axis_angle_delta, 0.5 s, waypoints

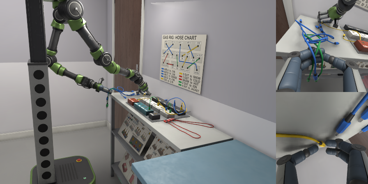R 728 20 858, 45 55 -70, -51 81 30, 16, tips 0 -17 129, 12 16 130, -12 16 130. L 427 39 890, 90 -17 -40, -10 -98 19, 0, tips 0 4 129, 12 -2 131, -12 -3 130. Base. Camera -108 -1627 1334, 41 88 -24, 91 -41 3

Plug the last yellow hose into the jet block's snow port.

right position: 0.0 0.0 0.0; gripper: 1.0; thumb: 0.0 0.4 0.0; index: 0.0 -0.4 0.0; middle: 0.0 -0.4 0.0
left thumb: 0.0 -0.6 -0.4; index: 0.0 0.6 -0.3; middle: 0.0 0.5 -0.3
base: 0.0 0.0 0.0
